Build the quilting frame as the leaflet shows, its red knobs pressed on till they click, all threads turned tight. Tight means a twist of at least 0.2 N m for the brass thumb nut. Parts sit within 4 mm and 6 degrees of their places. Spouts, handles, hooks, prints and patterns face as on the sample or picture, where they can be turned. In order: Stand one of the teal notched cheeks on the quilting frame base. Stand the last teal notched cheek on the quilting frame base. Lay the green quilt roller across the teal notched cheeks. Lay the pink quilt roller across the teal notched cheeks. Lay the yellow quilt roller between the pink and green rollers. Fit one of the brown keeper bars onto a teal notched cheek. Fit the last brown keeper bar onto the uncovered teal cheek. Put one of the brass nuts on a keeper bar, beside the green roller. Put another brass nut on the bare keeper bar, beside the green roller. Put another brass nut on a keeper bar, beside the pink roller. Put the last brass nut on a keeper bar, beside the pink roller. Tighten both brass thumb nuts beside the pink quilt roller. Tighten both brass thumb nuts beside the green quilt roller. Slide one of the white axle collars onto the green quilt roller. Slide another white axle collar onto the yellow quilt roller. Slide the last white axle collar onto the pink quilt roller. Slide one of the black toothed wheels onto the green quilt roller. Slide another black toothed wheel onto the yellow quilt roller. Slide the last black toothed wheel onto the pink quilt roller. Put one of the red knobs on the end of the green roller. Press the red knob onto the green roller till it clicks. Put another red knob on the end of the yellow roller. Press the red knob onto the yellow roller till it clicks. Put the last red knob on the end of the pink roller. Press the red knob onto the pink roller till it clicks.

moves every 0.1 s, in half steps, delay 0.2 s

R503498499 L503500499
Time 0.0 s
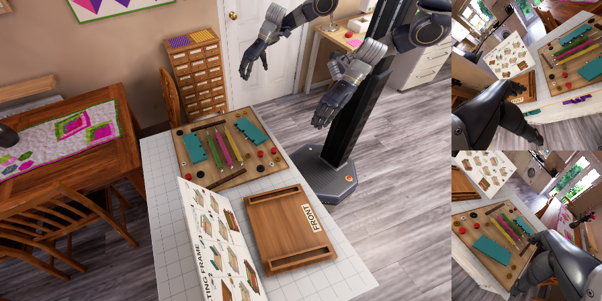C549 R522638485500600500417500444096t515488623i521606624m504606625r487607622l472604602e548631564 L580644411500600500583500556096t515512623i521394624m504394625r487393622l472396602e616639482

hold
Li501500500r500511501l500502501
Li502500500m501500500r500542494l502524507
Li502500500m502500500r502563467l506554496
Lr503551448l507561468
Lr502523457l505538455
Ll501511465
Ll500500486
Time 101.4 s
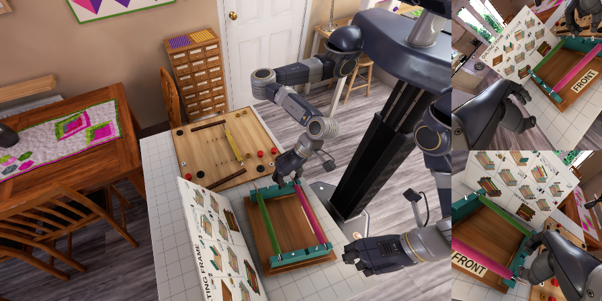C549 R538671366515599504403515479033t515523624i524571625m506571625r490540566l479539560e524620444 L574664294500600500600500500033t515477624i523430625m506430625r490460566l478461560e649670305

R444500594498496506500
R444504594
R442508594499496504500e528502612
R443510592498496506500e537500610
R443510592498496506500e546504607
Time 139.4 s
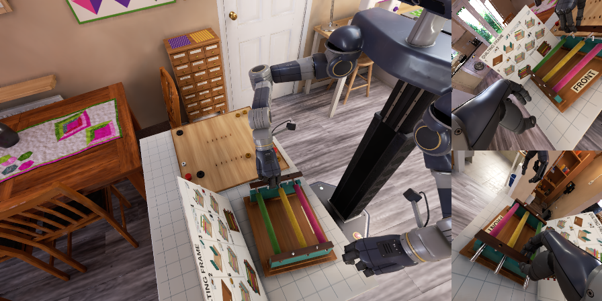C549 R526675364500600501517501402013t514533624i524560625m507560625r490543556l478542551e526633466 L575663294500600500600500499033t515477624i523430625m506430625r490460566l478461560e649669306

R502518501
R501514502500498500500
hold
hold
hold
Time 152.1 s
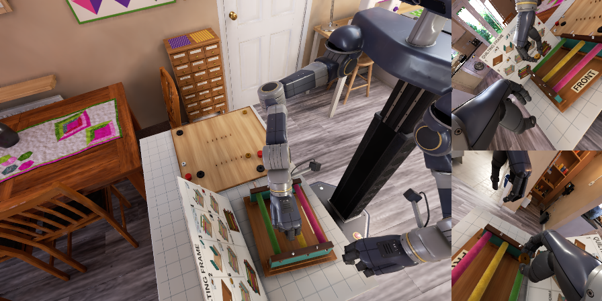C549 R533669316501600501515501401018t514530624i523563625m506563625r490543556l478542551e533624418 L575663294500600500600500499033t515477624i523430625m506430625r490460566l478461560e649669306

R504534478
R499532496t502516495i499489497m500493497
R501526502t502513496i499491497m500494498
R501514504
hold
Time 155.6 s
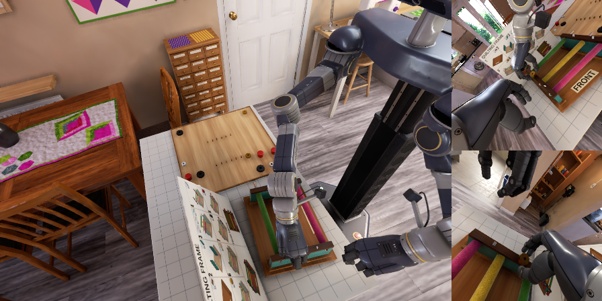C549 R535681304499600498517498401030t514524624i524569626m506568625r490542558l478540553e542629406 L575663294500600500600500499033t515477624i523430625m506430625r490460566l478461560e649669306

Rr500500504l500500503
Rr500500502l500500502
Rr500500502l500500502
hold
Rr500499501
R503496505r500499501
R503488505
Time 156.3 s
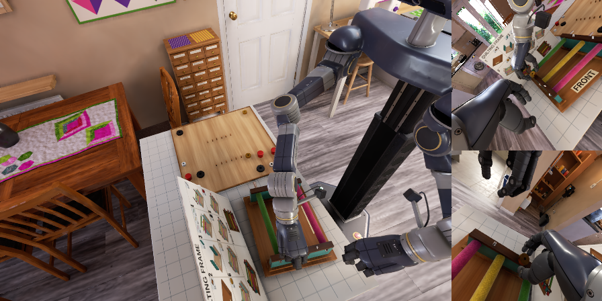C549 R535681304499600498517498401031t515524624i524570626m506569625r490541565l478539559e542629406 L575663294500600500600500499033t515477624i523430625m506430625r490460566l478461560e649669306

R501476504t500497500i500503499m500504500
R500464506
R501456513i500502500
R498460535
R493470560500502500500e458492559
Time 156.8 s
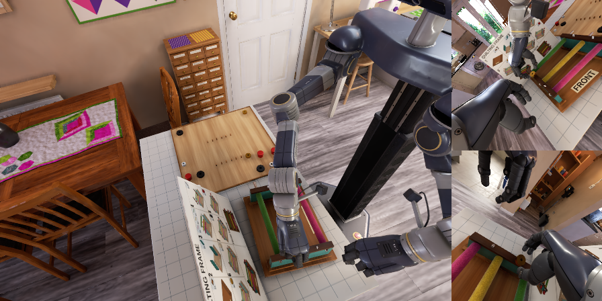C549 R535674305499600498517498401037t515521624i524573625m506573625r490540566l478539559e540627408 L575663294500600500600500499033t515477624i523430625m506430625r490460566l478461560e649669306

R488480586e450496581
R487486602500502500500e452504594
R488492609501504498500e461512601
R488496609502504499500e471512602
R488500607502504499500e480512598
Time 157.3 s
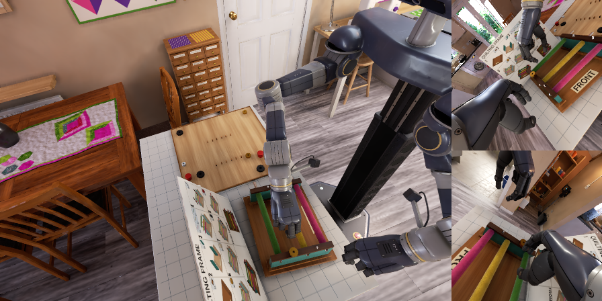C549 R532669327499600497514498401037t515521624i524573626m506573625r490540566l478539559e528627431 L574663294500600500600500499033t515477624i523430625m506430625r490460566l478461560e649669306

R488502607e488514601
R488504609501502498500e496514601
R485504610502504499500
R486504608
R486504606500502500500e520516597
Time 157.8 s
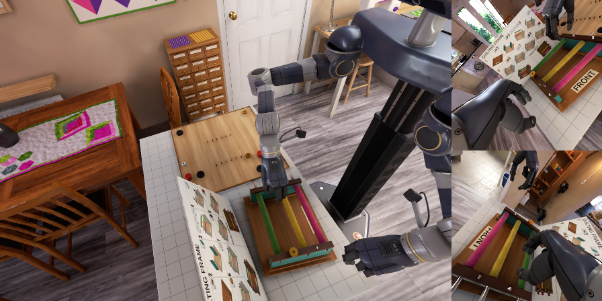C549 R528669357499600498510498401037t515521624i524573626m506573625r490540566l478539559e525630460 L575663294500600500600500499033t515477624i523430625m506430625r490460566l478461560e649669306

R486506606500504500500e528514598
R486506608e536516593
R488508609502504499500e543516589
R486508606e550516587
R486508606501502498500e556514581
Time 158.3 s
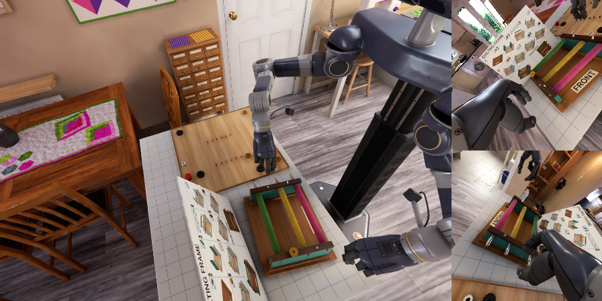C549 R524671383499600498508498400037t515521624i524573626m506573625r490540566l478539559e532634482 L575663294500600500600500499033t515477624i523430625m506430625r490460566l478461560e649669306

R486508606501504498500
R486508606502504501500
R486508606502504501500e568510561
R487510604e568506555
R487510604502502499500e566508546
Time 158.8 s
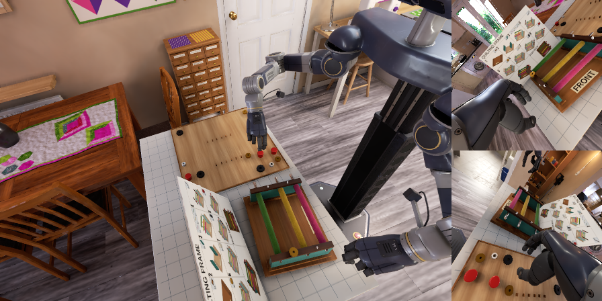C549 R520673412499600499504499400037t515521624i524573626m506573625r490540566l478539559e548639504 L574663294500600500600500499033t515477624i523430625m506430625r490460566l478461560e649669306

R486510606502504499500e564508539
R486510606500504500500e563506533
R487512604500504500500e559504527
R487512604502504501500e550500521
R487514604e541500516
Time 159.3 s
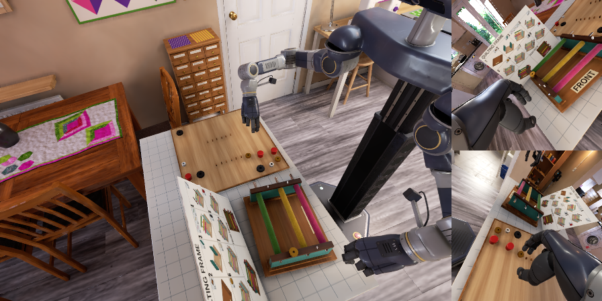C549 R516676441500600499501499400037t515521624i524573626m506573625r490540566l478539559e568642517 L574663294500600500600500499033t515477624i523430625m506430625r490460566l478461560e649669306

R487514604502504499500e535496514
R487514604e530496511
R487516604502504501500e524494509
R487518604e517494507
R487520602500504500500e509494505
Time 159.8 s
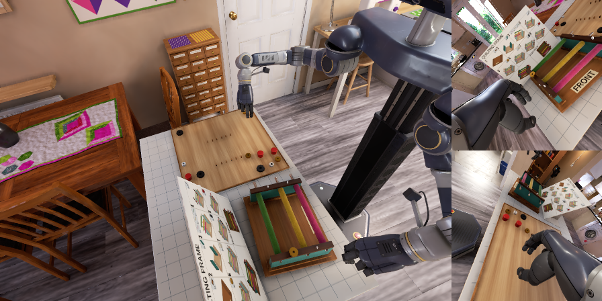C549 R512681470500600499497499400037t515521624i524573626m506573625r490540566l478539559e579642521 L574663294500600500600500499033t515477624i523430625m506430625r490460566l478461560e649669306

R488524601e503494503
R488530592502502501500e496494501
R490536570502502501500e492500498
R496538545
R500534521
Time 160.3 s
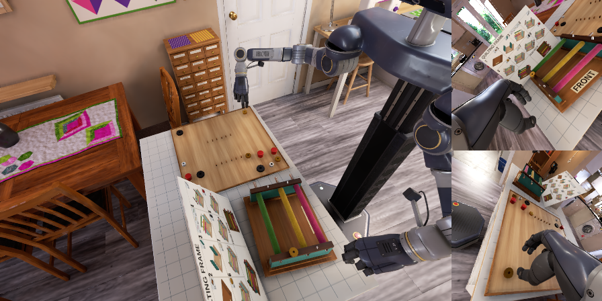C549 R508688497500600499494499400037t515521624i524573626m506573625r490540566l478539559e582640522 L574663294500600500600500499033t515477624i523430625m506430625r490460566l478461560e649669306

R502524507
R502512501
hold
hold
hold
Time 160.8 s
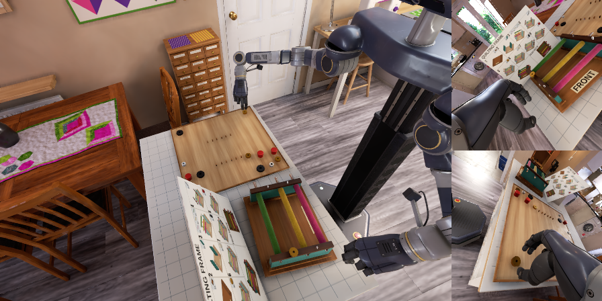C549 R508695502500600500494500400037t515521624i524573626m506573625r490540566l478539559e581643521 L574663294500600500600500499033t515477624i523430625m506430625r490460566l478461560e649669306

hold
R502498499
R504498495
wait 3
R501506498
R501516498
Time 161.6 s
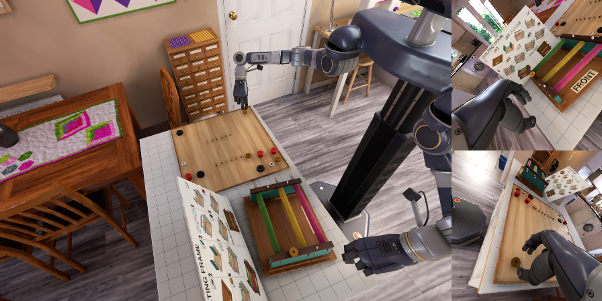C549 R508695501500600500494500400037t515521624i524573626m506573625r490540566l478539559e581643521 L574663294500600500600500499033t515477624i523430625m506430625r490460566l478461560e649669306

R501526498
R501532498
R501534498
R502532499t500505500i500495500m500496500e497506497
R502524499t500511500i500489500m500489500
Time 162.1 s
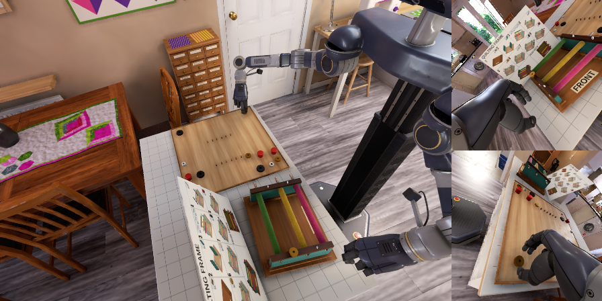C549 R508701500500600499494499400037t515521624i524573626m506573625r490540566l478539559e581645520 L574663294500600500600500499033t515477624i523430625m506430625r490460566l478461560e649669306

R502516501t500505500i500495500m500494500
Rt501506499i500497499m500498499
R502502499t501513496i499494498m500496498r500500497l501500498
Rt502521494i499490497m500492497
Ri498489497r500500497l501501497
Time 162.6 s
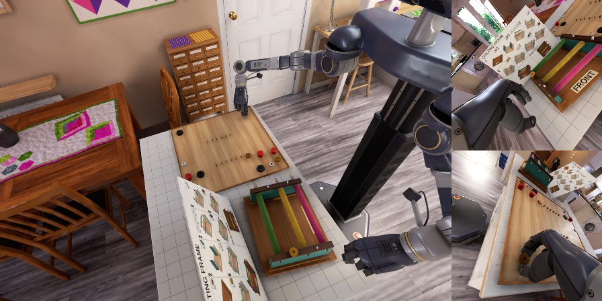C549 R508706500500600500494500400022t515529624i524566625m506566624r490540566l478539559e580647519 L574663294500600500600500499033t515477624i523430625m506430625r490460566l478461560e649669306

Ri498488497m500493498r500500497
Rt502511497i499491498m500496499l500500498
Rr500500497l500500498
Rl500500498
Rr500501497l500501498
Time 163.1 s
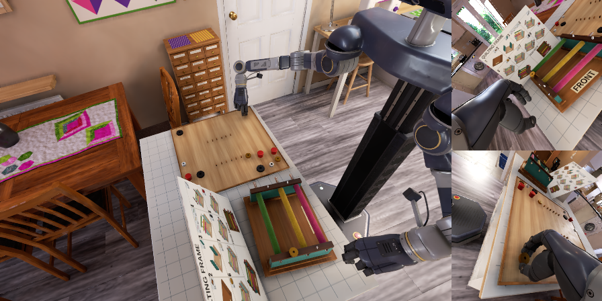C549 R508706500500600500494499400018t515531624i524565625m507564624r490540560l479540555e580647519 L574663294500600500600500499033t515477624i523430625m506430625r490460566l478461560e649669306

hold
R502494501r500501498l500501498
R502484501
R503468497
R503454488m499495498r499501499l500501499
R504448470500496500500
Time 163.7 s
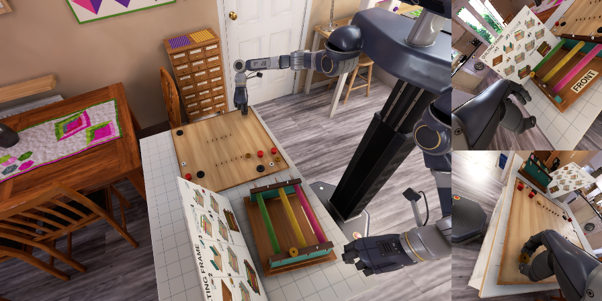C549 R508704500500600500494500400019t515531624i524565625m507564624r490541557l478541552e580647519 L574663294500600500600500499033t515477624i523430625m506430625r490460566l478461560e649669306

R508448442500494500500e500486506
R511452418500492500500e499490504
R514456406500488500500e490496499
R514462400500488500500e482498497
R513466398500488500500e474496495
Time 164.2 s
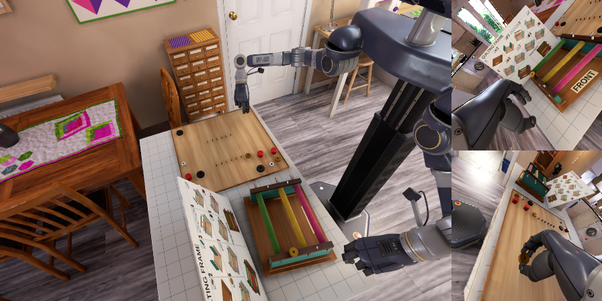C549 R509691486500600500500500400018t515531624i524565625m506564624r490542556l478542551e581643521 L574663294500600500600500499033t515477624i523430625m506430625r490460566l478461560e649669306

R513468398498486499500e465496490
R513470398498486499500e460498487
R515474398500488500500e454494485
R515474398500488500500
R513474396498488499500t502513496i498491497r500501499
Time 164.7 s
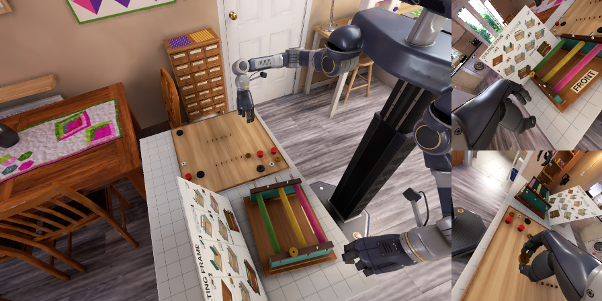C549 R513682455500600501513501401018t515531624i524565625m506564624r490542556l478542551e571642518 L574663294500600500600500499033t515477624i523430625m506430625r490460566l478461560e649669306

R513476396498488501500t502512496e438492468
R515476398498486501500e435486465
R515476398500486500500t503514496i498490497e430486455
R513478396500488500500t502512497i499492498m500496499e430488447
R513480396498488501500e434486441
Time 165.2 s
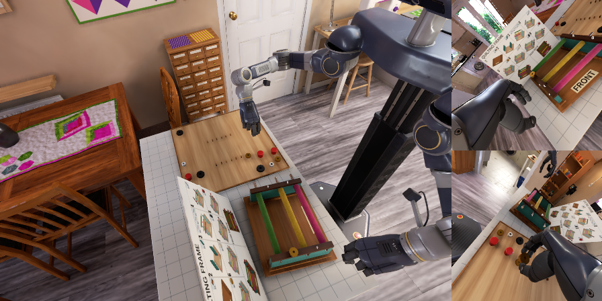C549 R516676429500600500524500403018t515531624i524565625m506564624r490543556l478542551e557640511 L574663294500600500600500499033t515477624i523430625m506430625r490460566l478461560e649669306

R515480398498486499500t502513496i499491497e434486433
R515480398500486500500t502515495i498490497m500495498e436484426
R513482396499488502500t502512496i498491497m500496498e440480418
R513484396498488501500e448482414
R513488396498488499500t502514496i499490497m500496498e455484410
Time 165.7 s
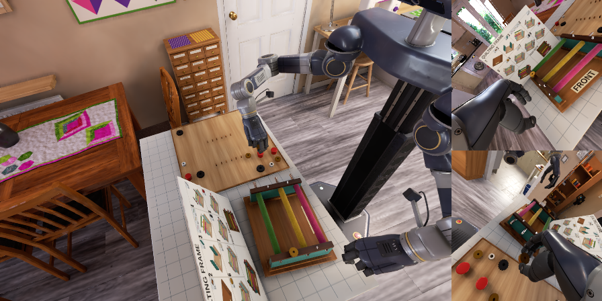C549 R519670397500600500537500407018t515531624i523565625m506563624r490543556l478542551e535634489 L574663294500600500600500499033t515477624i523430625m506430625r490460566l478461560e649669306

R513492396498488499500t502517495m500495498e462486402
R513498402499488502500t502519494i499489497m500494498e471490404
R513506412499488502500e482496412
R510518434498492501500t502518494e492504435
R506532464498496499500i498488496e500514465
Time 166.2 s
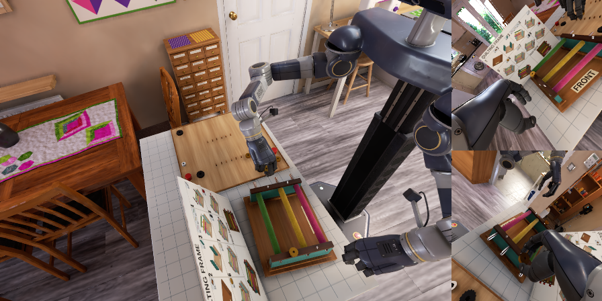C549 R522669369500600500548500412018t515532624i524565625m506563624r490543556l478542551e526631463 L574663294500600500600500499033t515477624i523430625m506430625r490460566l478461560e649669306

R503538488t502514496i498489497m500495498e504518487
R502532501t501511497i498491497m500496498
R501520502
hold
R501500502i499492498m500497499
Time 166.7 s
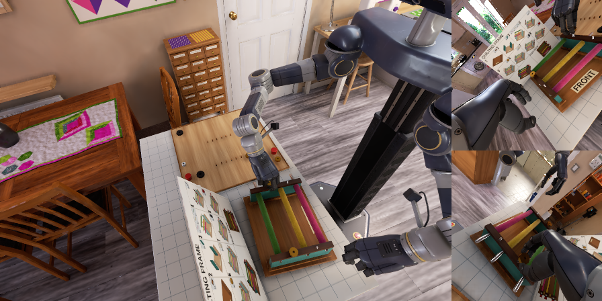C549 R523677363501600500550500413018t515531624i523565625m506563624r490543556l478542551e526634459 L575663294500600500600500499033t515477624i523430625m506430625r490460566l478461560e649669306

hold
hold
hold
R501498504
R500498506
hold
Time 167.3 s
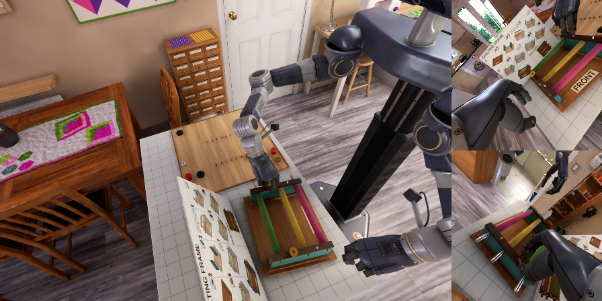C549 R523678363500600500550500413019t515531624i523565625m506563624r490543556l478542551e526634459 L575663294500600500600500499033t515477624i523430625m506430625r490460566l478461560e649669306

hold
hold
R502500499502500499500
R501502496505500497500
R501506498
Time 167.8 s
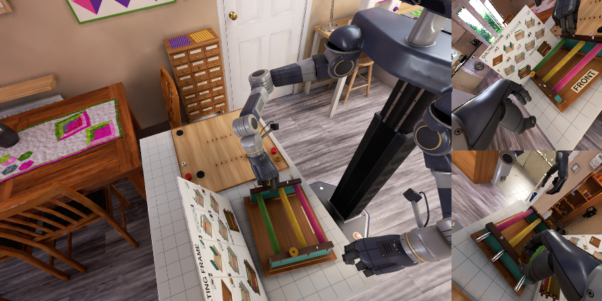C549 R523678364501600500550500413019t515531624i523565625m506563624r490543556l478542551e526635459 L575663294500600500600500499033t515477624i523430625m506430625r490460566l478461560e649669306

R501510502
R501512502
R501510502
R501506502
hold
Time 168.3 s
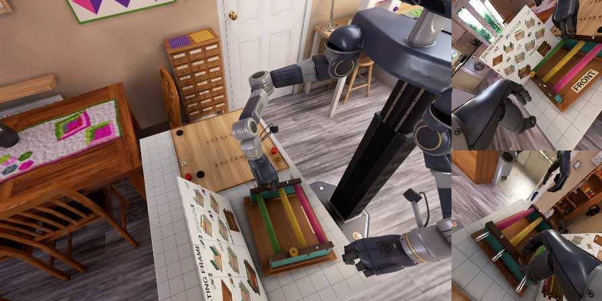C549 R523680363502600502550501413019t515531624i523565625m506563624r490543556l478542551e526635457 L575663294500600500600500499033t515477624i523430625m506430625r490460566l478461560e649669306

Rt501513496i499491497m500496498
Rt501512497m500496499
Rt501509497i499494498m500497499
Rt500503499i500498500m500499500
Rt500499500i500501500m500501500
Rt500498500i500502500m500503500
Rt500497500i500504500m500504500
Rt500497500
Rt500497500r500500501l500500501
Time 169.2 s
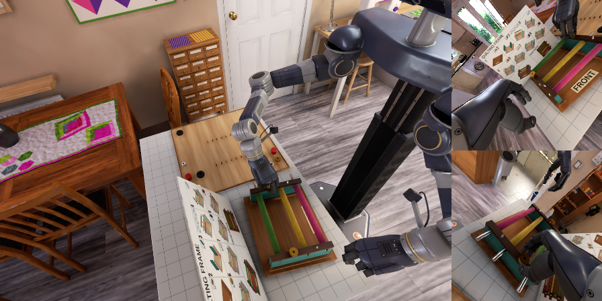C549 R523681363502600502550501413023t514528624i524567625m506565624r490543556l478542551e526636457 L575663294500600500600500499033t515477624i523430625m506430625r490460566l478461560e649669306

Rm500501500r500499504l501498503
Rt501498500m500502501l501497504
Rr500498506l500499504
Rr500500504l500500502
Rr500500504l500500502
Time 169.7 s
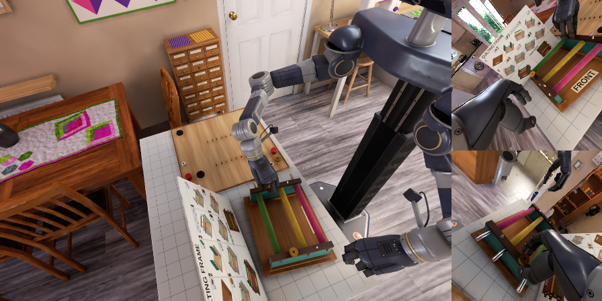C549 R523681363502600502550501413029t515525624i524569625m506569625r490541560l478540554e526636457 L575663294500600500600500499033t515477624i523430625m506430625r490460566l478461560e649669306

Rr500500502
Rr500500502l500500502
R501490502r500500502
R501478502t500496500i500503500m500503500l501500502
R501462504r500499501
R500454508i500503500
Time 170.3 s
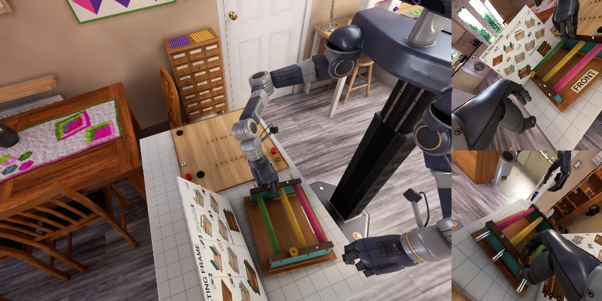C549 R523680363502600502550501413030t515524624i524569625m506570625r490541565l478540558e526635457 L575663294500600500600500499033t515477624i523430625m506430625r490460566l478461560e649669306

R497456524500506500500l500499501e494474521
R492464543500512500500
R483480568499518502500
R477496587499524502500
R477512595500528500500e529516594
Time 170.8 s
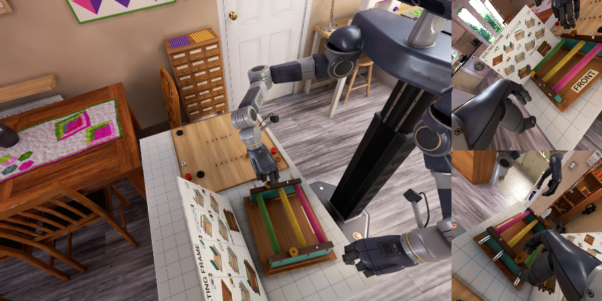C549 R522670368502600502546501411037t515521624i524573625m506572625r490540566l478539560e525630462 L575664294500600500600500499033t515477624i523430625m506430625r490460566l478461560e649669306

R476520597500528500500e538516594
R478524598500528500500e545518590
R477528595499528502500e553524584
R477532593499528502500e557522577
R478536591500526500500
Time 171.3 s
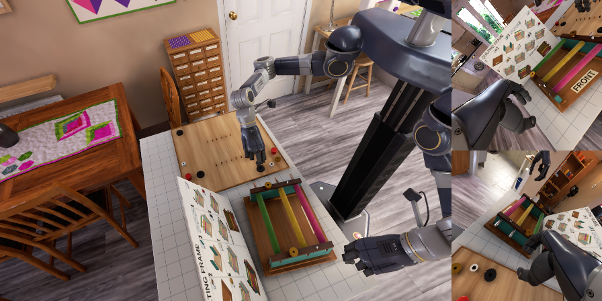C549 R514674396501600501519501402037t515521624i524573625m506572625r490540566l478539560e537636492 L574663294500600500600500499033t515477624i523430625m506430625r490460566l478461560e649669306

R479544588500524500500
R482552578500522500500
R487556554500516500500e544526527
R493556531500508500500
R498544514
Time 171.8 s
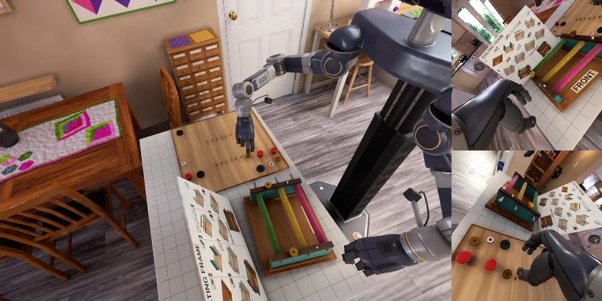C549 R509684417500600500497500400037t515521624i524573625m506572625r490540566l478539560e551643505 L575663294500600500600500499033t515477624i523430625m506430625r490460566l478461560e649669306

R501528504
R502512501501500502500
R502502501
hold
hold
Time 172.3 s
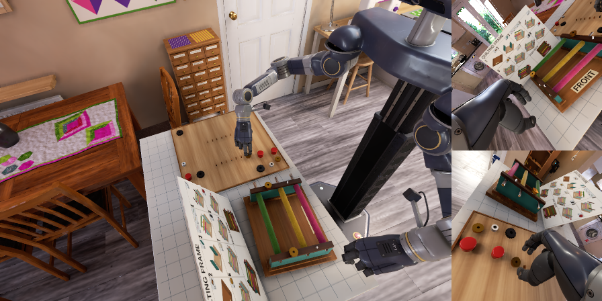C549 R508695421500600500494500400037t515521624i524573625m506572625r490540566l478539560e556647506 L574663294500600500600500499033t515477624i523430625m506430625r490460566l478461560e649669306

hold
hold
R502498499
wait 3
R500506500
R500516500
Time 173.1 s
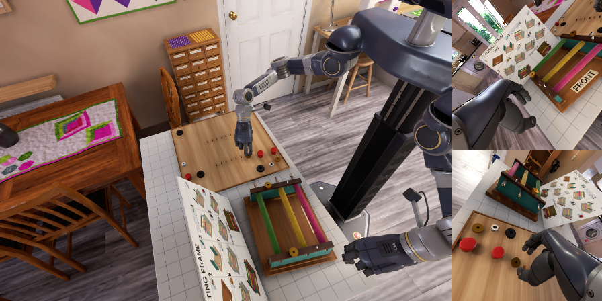C549 R508695421500600500494500400037t515521624i524573625m506572625r490540566l478539560e556647506 L574663294500600500600500499033t515477624i523430625m506430625r490460566l478461560e649669306

R500526500
R501534498
R502536499
R502532501t500503500i500495500m500496500e503510497
R501524502t500511500i500488500m500489500
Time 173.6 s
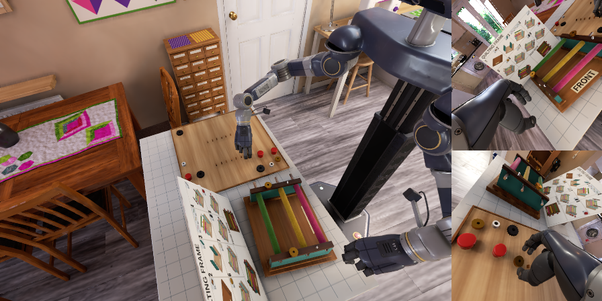C549 R507701421500600500494500400037t515521624i524573625m506572625r490540566l478539560e556650505 L574663294500600500600500499033t515477624i523430625m506430625r490460566l478461560e649669306

R501516502
R502508501t500504499i499498499m500498499l501500499
Rt501510497i499496498m500497498r500500498l501501498
Rt502518495i498492497m500494497r500500497l501500497
Rt502518495i499490497m500492497r500500497l501500497
